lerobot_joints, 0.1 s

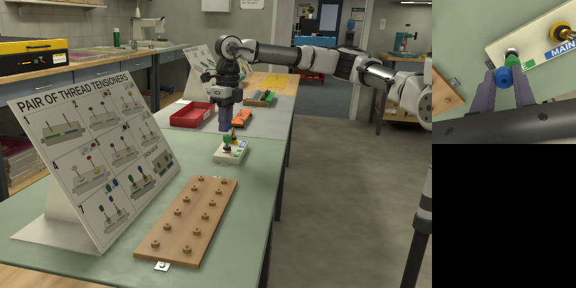R joints 83 96 -84 93 -83 96 -137, 677 -319 106, 0 0 -100, -54 -84 -1, 23. Torso joints 563. Camera 781 711 399, -7 -94 -32, -100 7 3
{"j1.pos": 83.0, "j2.pos": 96.4, "j3.pos": -83.5, "j4.pos": 92.7, "j5.pos": -83.1, "j6.pos": 95.8, "j7.pos": -136.8, "grip.pos": 21, "t1.pos": 562.7}

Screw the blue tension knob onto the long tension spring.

{"j1.pos": 86.0, "j2.pos": 96.8, "j3.pos": -83.3, "j4.pos": 88.2, "j5.pos": -83.4, "j6.pos": 96.6, "j7.pos": -144.2, "grip.pos": 14, "t1.pos": 562.7}
